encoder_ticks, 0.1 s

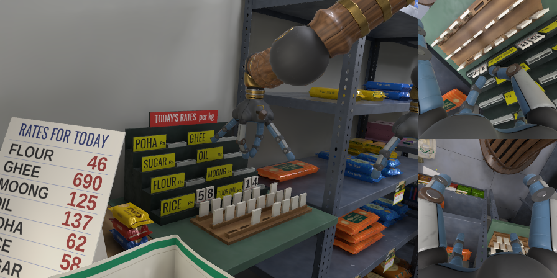R joints 25 45 -104 113 43 -97 1, 399 79 181, 0 0 -100, 0 100 0, 195, tips 0 -110 179, 109 0 179, 0 109 179, -109 0 179. L joints 77 49 -88 92 48 -92 -36, 611 500 180, 1 0 -100, -66 75 -1, 16, tips 0 18 179, 146 0 158, 0 -18 178, -146 0 157. Torso joints 592. Base. Camera -397 847 436, 96 -20 -20, -19 -98 7
2338,2556,860,3339,2539,944,2059,195,0,-110,179,109,0,179,0,109,179,-109,0,179,2929,2602,1042,3093,2599,1005,1639,16,0,18,179,146,0,158,0,-18,178,-146,0,157,592,0,0,2048

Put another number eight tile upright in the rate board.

2338,2556,860,3339,2539,944,2059,195,0,-110,179,109,0,179,0,109,179,-109,0,179,2955,2641,994,3104,2639,1032,1420,16,0,18,178,146,0,158,0,-18,178,-146,0,157,592,0,0,2048
